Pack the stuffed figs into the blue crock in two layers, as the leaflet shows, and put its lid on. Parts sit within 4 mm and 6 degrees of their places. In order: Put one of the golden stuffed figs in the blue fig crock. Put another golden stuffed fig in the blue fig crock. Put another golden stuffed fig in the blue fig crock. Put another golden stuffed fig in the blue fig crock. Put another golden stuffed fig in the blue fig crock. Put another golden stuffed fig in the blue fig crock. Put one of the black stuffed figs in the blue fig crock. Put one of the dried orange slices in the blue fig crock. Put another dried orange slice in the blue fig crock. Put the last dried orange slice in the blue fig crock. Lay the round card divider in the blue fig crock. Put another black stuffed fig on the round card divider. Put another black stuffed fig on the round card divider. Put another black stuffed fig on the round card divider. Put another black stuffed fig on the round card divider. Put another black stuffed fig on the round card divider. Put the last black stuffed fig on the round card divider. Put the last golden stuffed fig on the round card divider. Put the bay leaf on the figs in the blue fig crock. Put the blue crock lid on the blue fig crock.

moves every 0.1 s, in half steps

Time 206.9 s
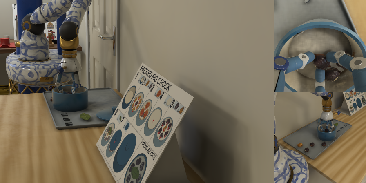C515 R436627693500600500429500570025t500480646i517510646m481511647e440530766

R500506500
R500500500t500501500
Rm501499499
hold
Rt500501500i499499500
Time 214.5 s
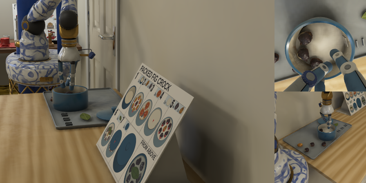C515 R436616693500600500445500417033t500504648i529520657m469517657e425514763

Rt500406506i548524490m454527490
Rt500433496i534517490m467520490
Rt500464492
Rt500485494
hold
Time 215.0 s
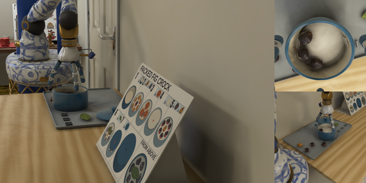C515 R436616693500600500445500417142t500421648i570541647m429541647e425514763

R499500502t500499498i499499499m502499499
R496500512500498500500t500507499i494496499m507496499
R493500522500494500500t500512500i491494500m510494500
R489500534500490500500t500511500i490495500m509494500
R488500543500488500500t500508500i490495500m510494500
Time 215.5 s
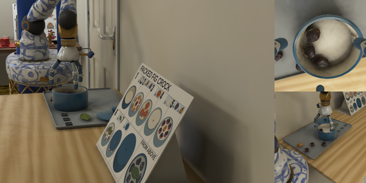C515 R434616699500600500449500414121t500432647i560534647m440534647e424512766

R485500551500486500500t500505500i490495500m509495500e491474533
R483500552500486500500t500504500i491494500m509495500
R483500552502486501500t500505500i491494500m510495500
R481502553502486501500t500507500i491494500m510495500
R482502554502486501500t500508500i490494500m510494500
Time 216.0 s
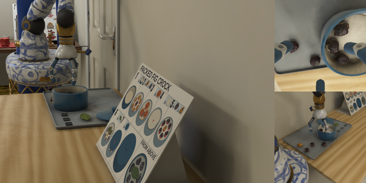C515 R429617713500600500461500408093t500441647i545526647m455526647e419504775

R482500554500486500500t500508500i490495500m510494500
R483500552500486500500t500508500i490494500m510494500
R482500554502486501500t500508500i489494500m510494500
R482502554502486501500t500508500i489494500m511494500
R483502552502486501500t500511500i489494500m511493500
